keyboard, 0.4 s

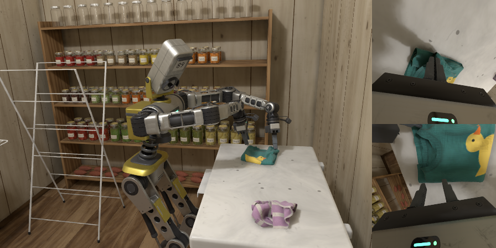R 299 607 1610, 29 95 14, -25 21 -95, 40. L 445 640 1580, 3 93 -36, -12 -36 -93, 3. Base. Camera 1535, -1 30 95, 100 4 0

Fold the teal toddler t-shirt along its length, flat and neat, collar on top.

R> f3 w10 k1 q3 L> z3
